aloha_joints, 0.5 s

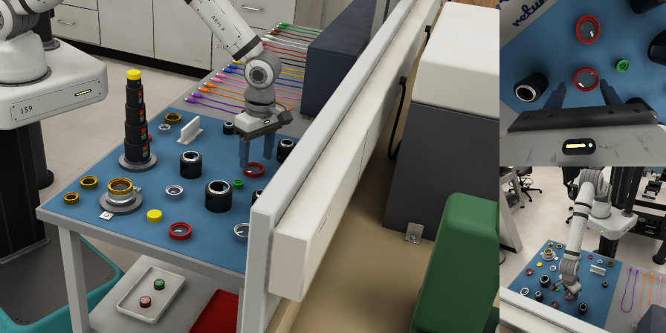R joints -26 55 80 0 45 30, 635 279 36, 0 0 -100, -7 -100 0, 65. Torso joints 544. Base. Camera 1400 -607 732, -56 64 -52, 72 69 6
[-0.454, 0.954, 1.395, -0.007, 0.792, 0.526, 0.59, 0.544, 0.000, 0.000, 0.000]

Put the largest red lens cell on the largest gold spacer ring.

[-0.440, 0.984, 1.390, -0.007, 0.766, 0.513, 0.59, 0.544, 0.000, 0.000, 0.000]
